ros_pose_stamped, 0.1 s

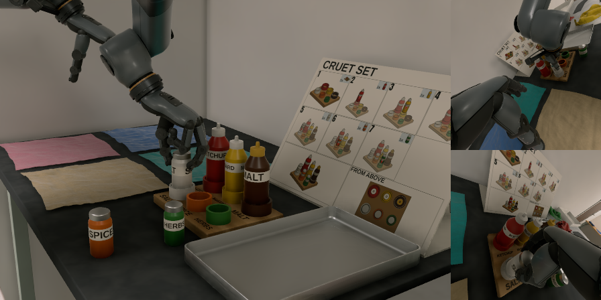R 540 -78 95, 0 0 -100, 67 -74 0, 31, tips 17 21 123, 26 69 125, 6 67 125, -14 42 56. L 474 171 224, 2 0 -100, -82 58 -1, 96, tips 17 13 122, 29 -106 123, 6 -107 125, -18 -107 121. Base. Camera 107 -919 390, 51 81 -28, 85 -53 1
right_pose: {position: {x: 0.5399, y: -0.0777, z: 0.0947}, orientation: {x: -0.934, y: -0.357, z: -0.001, w: 0.000}}
right_gripper: {position: 0.0311}
right_thumb: {thumb_x: 0.0171, thumb_y: 0.0206, thumb_z: 0.1233}
right_index: {index_x: 0.0255, index_y: 0.0690, index_z: 0.1246}
right_middle: {middle_x: 0.0056, middle_y: 0.0674, middle_z: 0.1246}
right_ring: {ring_x: -0.0135, ring_y: 0.0425, ring_z: 0.0564}
left_pose: {position: {x: 0.4737, y: 0.1706, z: 0.2244}, orientation: {x: -0.460, y: 0.888, z: -0.002, w: 0.008}}
left_gripper: {position: 0.0960}
left_thumb: {thumb_x: 0.0169, thumb_y: 0.0127, thumb_z: 0.1220}
left_index: {index_x: 0.0291, index_y: -0.1060, index_z: 0.1235}
left_middle: {middle_x: 0.0056, middle_y: -0.1069, middle_z: 0.1246}
left_ring: {ring_x: -0.0180, ring_y: -0.1070, ring_z: 0.1210}
base: {forward: 0.0000, left: 0.0000, turn_left: 0.000}

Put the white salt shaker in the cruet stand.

right_pose: {position: {x: 0.5398, y: -0.0774, z: 0.0871}, orientation: {x: -0.934, y: -0.357, z: -0.001, w: 0.000}}
right_gripper: {position: 0.0161}
right_thumb: {thumb_x: 0.0187, thumb_y: 0.0344, thumb_z: 0.1204}
right_index: {index_x: 0.0245, index_y: 0.0610, index_z: 0.1226}
right_middle: {middle_x: 0.0056, middle_y: 0.0615, middle_z: 0.1226}
right_ring: {ring_x: -0.0133, ring_y: 0.0417, ring_z: 0.0569}
left_pose: {position: {x: 0.4736, y: 0.1707, z: 0.2244}, orientation: {x: -0.460, y: 0.888, z: -0.002, w: 0.008}}
base: {forward: 0.0002, left: 0.0000, turn_left: 0.000}
